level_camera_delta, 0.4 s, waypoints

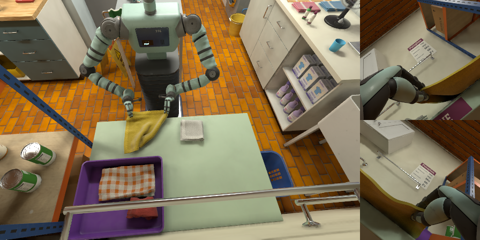R -285 841 518, 28 30 -91, 2 -95 -31, 0, tips 13 33 105, 18 42 105, 6 42 105. L -76 836 542, -13 33 -94, -2 94 33, 0, tips 13 -33 106, 19 -42 106, 1 -42 105. Base. Camera 1716, 1 86 50, 100 -1 0

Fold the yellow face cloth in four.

R499470491515500502500t503529485i498480489m498491494 L498475496513500500500t504467483i496522488m503509494 B500500500
